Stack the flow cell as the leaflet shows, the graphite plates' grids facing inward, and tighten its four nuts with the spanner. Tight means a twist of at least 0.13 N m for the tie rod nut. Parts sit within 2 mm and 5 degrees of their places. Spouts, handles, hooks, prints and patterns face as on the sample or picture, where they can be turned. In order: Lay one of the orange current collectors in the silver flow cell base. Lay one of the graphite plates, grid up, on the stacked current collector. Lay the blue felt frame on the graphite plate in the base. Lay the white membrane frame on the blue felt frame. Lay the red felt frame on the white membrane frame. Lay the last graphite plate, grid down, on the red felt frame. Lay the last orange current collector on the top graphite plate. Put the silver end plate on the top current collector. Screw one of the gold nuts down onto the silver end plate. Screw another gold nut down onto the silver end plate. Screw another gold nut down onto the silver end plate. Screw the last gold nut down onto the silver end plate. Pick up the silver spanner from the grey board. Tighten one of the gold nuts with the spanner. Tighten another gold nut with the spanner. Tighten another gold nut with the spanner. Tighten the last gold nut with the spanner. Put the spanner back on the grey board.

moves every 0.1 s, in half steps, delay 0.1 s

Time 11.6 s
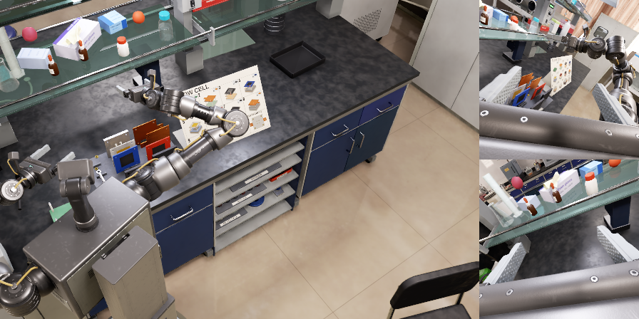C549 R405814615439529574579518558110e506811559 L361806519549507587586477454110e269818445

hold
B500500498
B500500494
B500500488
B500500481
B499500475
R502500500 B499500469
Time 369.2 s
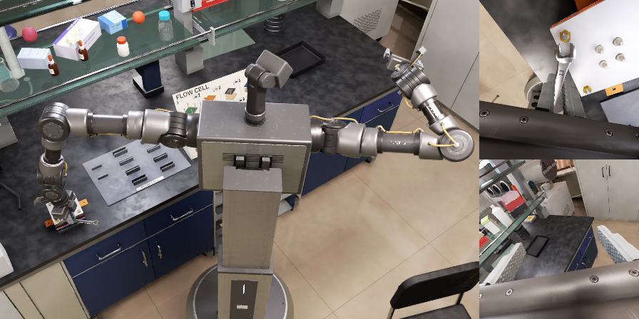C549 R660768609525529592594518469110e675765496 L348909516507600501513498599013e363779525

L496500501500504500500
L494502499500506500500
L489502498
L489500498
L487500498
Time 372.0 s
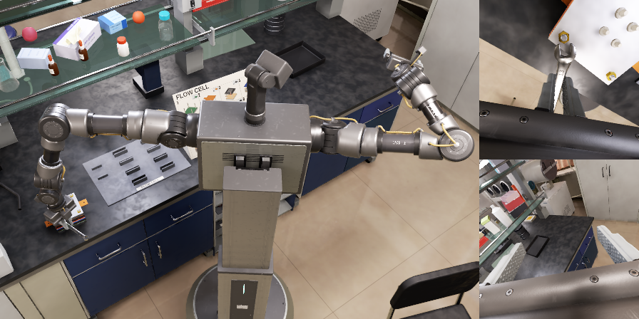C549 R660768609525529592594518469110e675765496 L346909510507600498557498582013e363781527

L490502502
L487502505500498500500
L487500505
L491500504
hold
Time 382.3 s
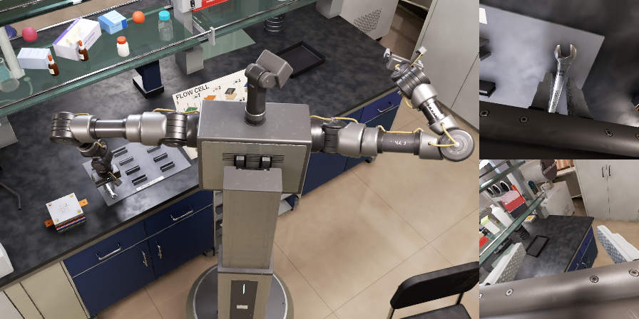C549 R660768609525529592594518469110e675765496 L373924568495600508418500443023e363799537

hold
L500482500
L500464500500500500528
L500438500
L500424500
L500412500
L500416498
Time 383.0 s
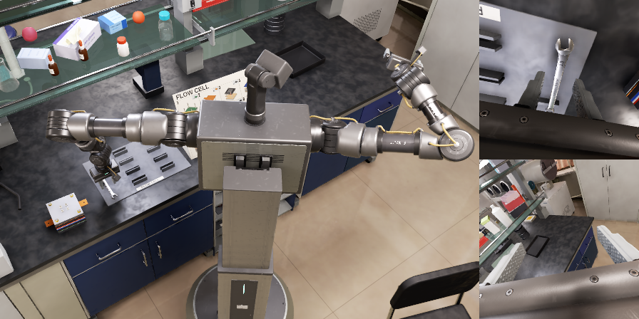C549 R660768609525529592594518469110e675765496 L373914568495600508418500443051e363791533

L500430500
L500454500
L500476500
hold
L500500502
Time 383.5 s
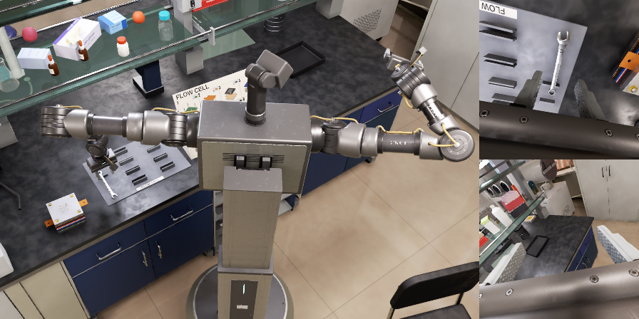C549 R661768609525529592594518469110e675765496 L373899568495600508418500443051e363781527

hold
hold
hold
hold
hold
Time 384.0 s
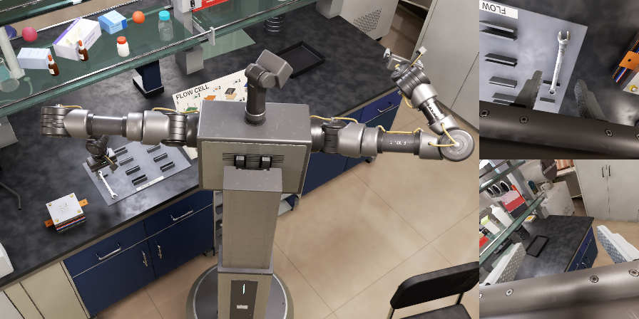C549 R660768609525529592594518469110e675765496 L373899568495600508418500443051e363781527

hold
hold
hold
hold
hold
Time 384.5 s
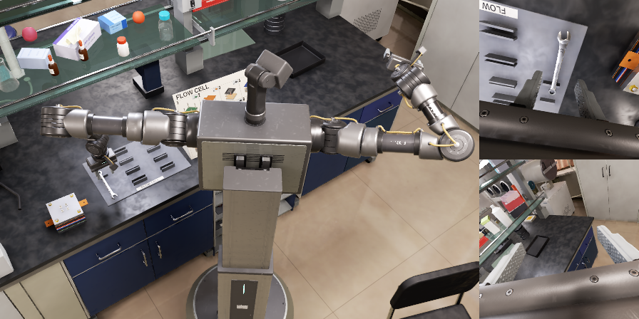C549 R660768609525529592594518469110e675765496 L373899568495600508418500443051e363781527

done
